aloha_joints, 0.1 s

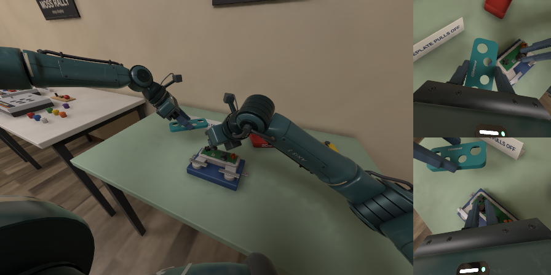R joints 72 8 -62 103 -128 84 36, 470 116 112, 44 49 -75, 73 -68 -2, 15. L joints -41 127 36 98 141 -44 139, 528 237 135, 35 -52 -78, -83 -55 0, 56. Torso joints 246. Base. Head 18 35. Camera 113 27 390, 77 25 -58, 31 -95 0
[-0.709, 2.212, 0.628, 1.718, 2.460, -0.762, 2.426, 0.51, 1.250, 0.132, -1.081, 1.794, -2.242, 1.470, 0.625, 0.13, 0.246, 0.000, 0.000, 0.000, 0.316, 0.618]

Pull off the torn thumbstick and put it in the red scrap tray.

[-0.710, 2.214, 0.628, 1.718, 2.460, -0.762, 2.426, 0.42, 1.278, 0.151, -1.052, 1.767, -2.221, 1.486, 0.618, 0.00, 0.246, 0.000, 0.000, 0.000, 0.316, 0.618]
